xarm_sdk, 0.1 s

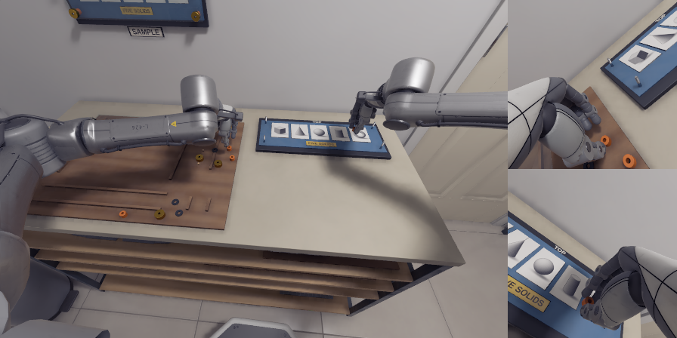R 728 -254 82, -1 1 -100, 100 3 -1, 9, tips 17 38 134, 26 63 136, 7 63 135, -11 45 62. L 659 147 57, 0 0 -100, -100 9 0, 26, tips 15 -29 135, 26 -72 135, 7 -72 135, -11 -44 72. Base. Camera 134 8 514, 66 7 -75, 11 -99 0
right.set_servo_cartesian([728.3, -253.7, 82.5, -179.6, -0.5, 91.6])
right.set_gripper_position(71)
right.move_thumb(16.5, 38.3, 134.3)
right.move_index(26.0, 62.9, 135.7)
right.move_middle(6.9, 63.4, 135.1)
right.move_ring(-10.8, 45.5, 62.1)
left.set_servo_cartesian([659.0, 146.5, 57.5, 179.7, 0.0, -95.3])
left.set_gripper_position(214)
left.move_thumb(15.1, -29.4, 134.5)
left.move_index(25.7, -71.7, 135.4)
left.move_middle(6.6, -71.8, 135.1)
left.move_ring(-10.8, -43.6, 71.5)
base.move(0.0, 0.0, 0.0)

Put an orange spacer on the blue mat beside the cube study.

right.set_servo_cartesian([758.8, -300.2, 83.3, -180.1, 0.0, 91.1])
right.set_gripper_position(0)
right.move_thumb(15.5, 44.3, 132.3)
right.move_index(24.7, 60.0, 134.6)
right.move_middle(6.8, 61.1, 134.5)
right.move_ring(-10.7, 44.7, 62.6)
left.set_servo_cartesian([659.0, 146.9, 57.6, 179.7, -0.1, -95.3])
left.set_gripper_position(213)
left.move_thumb(14.9, -29.0, 134.0)
left.move_index(25.6, -71.8, 135.4)
left.move_middle(6.6, -71.9, 135.1)
left.move_ring(-10.8, -43.6, 72.0)
base.move(-0.1, -0.1, 0.0)
